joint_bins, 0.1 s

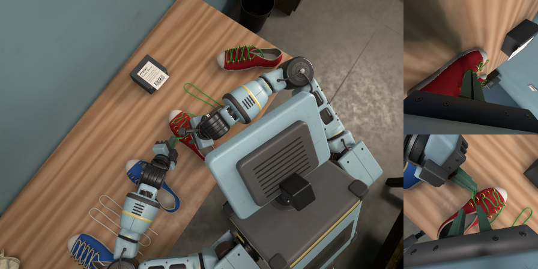R joints 140 11 -93 101 90 -69 22, 485 85 138, 26 31 -91, 92 -36 14, 26. L joints 130 61 -103 121 87 -31 122, 528 141 87, 41 -67 -63, 70 -21 68, 2. Torso joints 311. Base. Camera 321 182 1175, 14 -13 -98, -64 -77 1

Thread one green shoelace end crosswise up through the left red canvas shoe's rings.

129 127 128 127 129 126 129 61 123 129 132 124 147 131 100 1 128 128 128 128
